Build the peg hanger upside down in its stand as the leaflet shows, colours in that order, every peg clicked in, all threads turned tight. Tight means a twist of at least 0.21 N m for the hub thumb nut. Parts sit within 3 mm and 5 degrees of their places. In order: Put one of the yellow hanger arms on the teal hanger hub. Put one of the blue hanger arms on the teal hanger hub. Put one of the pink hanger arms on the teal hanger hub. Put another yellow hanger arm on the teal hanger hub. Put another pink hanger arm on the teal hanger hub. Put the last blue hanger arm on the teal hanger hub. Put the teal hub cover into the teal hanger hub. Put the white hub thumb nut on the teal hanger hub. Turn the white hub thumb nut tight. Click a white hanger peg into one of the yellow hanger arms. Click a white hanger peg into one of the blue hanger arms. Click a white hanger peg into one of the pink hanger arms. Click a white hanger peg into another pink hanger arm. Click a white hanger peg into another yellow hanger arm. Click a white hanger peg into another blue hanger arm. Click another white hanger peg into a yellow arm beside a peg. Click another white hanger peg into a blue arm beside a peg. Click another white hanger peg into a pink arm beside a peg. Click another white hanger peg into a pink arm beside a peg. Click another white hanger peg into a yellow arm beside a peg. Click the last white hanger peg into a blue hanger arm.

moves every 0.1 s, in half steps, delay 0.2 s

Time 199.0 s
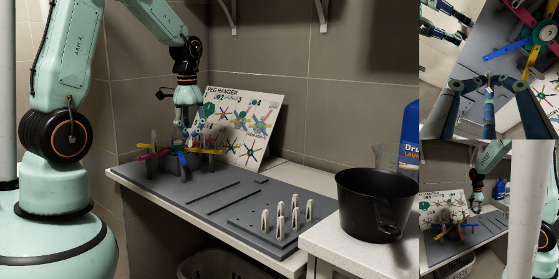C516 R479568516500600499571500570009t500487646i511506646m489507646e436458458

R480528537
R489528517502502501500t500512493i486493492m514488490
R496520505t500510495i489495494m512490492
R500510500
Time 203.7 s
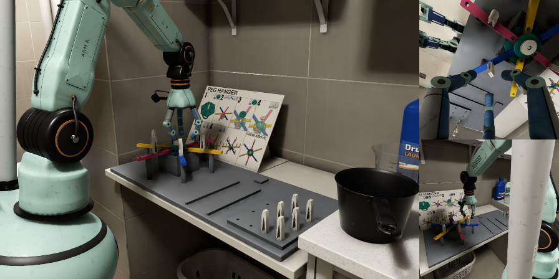C516 R479570520500600500573500569052t500466646i529517646m471517646e438459461

R592500419500482500500
R595502416498482499500
R598502412498482499500
R598502412498482499500
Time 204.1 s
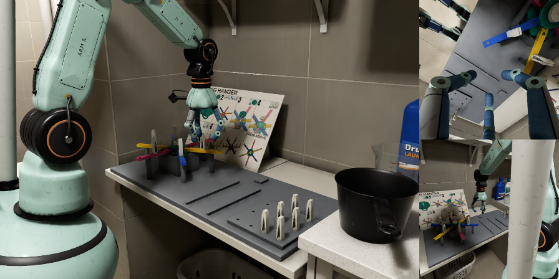C516 R498570503500600501564500577052t500466646i529517646m471517646e442459457

R599500411499482497500
R599500411499482497500
R601500411499480497500
R601504411498480499500
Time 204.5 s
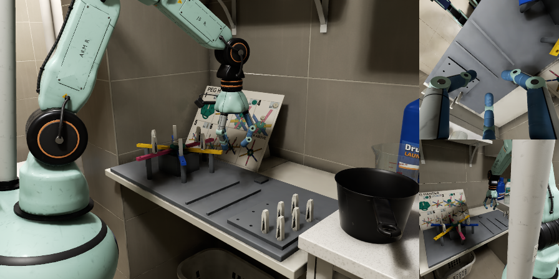C516 R519570484500600501552499585052t500466646i529517646m471517646e451462454

R598512412498482499500
R597524414499482497500
R586550423499484497500
R573572435499486497500
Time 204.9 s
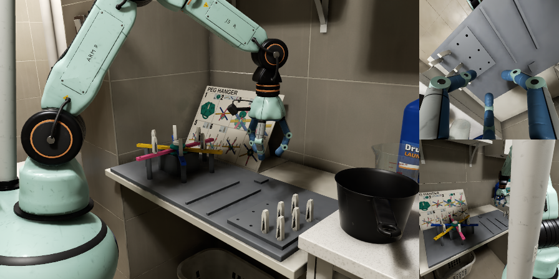C516 R540572465499600501540500592052t500466646i529517646m471517646e465469451

R551574455499490497500
R531564473
R514544490499498497500
R503528497
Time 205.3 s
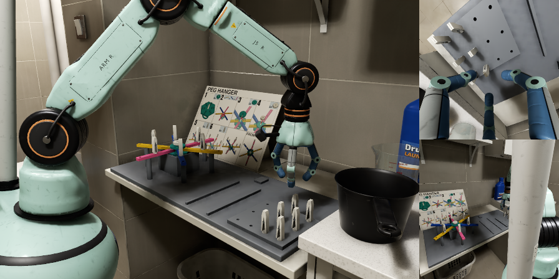C516 R552586454499600501533500594052t500466646i529517646m471517646e478479448

R500514500
R500504500500500500500
hold
hold
